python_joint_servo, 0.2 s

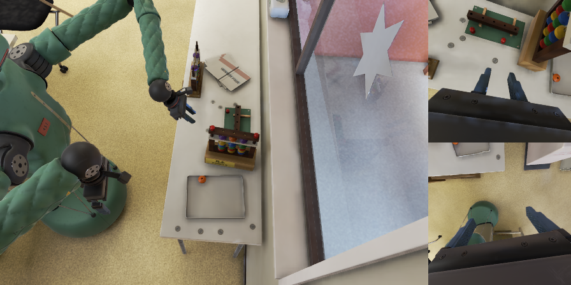R joints 7 118 21 128 129 -92 42, 471 -404 384, 0 0 -100, 0 -100 0, 110. L joints 105 34 -104 120 63 -74 86, 737 14 136, 57 -6 -82, -11 -99 0, 37. Torso joints 452. Base. Camera 731 -736 1221, 7 49 -87, 99 -10 3
right.servo_j([0.118, 2.063, 0.359, 2.228, 2.246, -1.613, 0.733])
right.gripper.move(0.110)
left.servo_j([1.840, 0.593, -1.811, 2.100, 1.098, -1.294, 1.499])
left.gripper.move(0.037)
torso.move(0.452)
base.move(0.000, 0.000, 0.000)

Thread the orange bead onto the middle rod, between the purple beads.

right.servo_j([0.120, 2.065, 0.361, 2.225, 2.250, -1.615, 0.733])
left.servo_j([1.820, 0.466, -1.807, 2.033, 1.079, -1.314, 1.571])
torso.move(0.450)
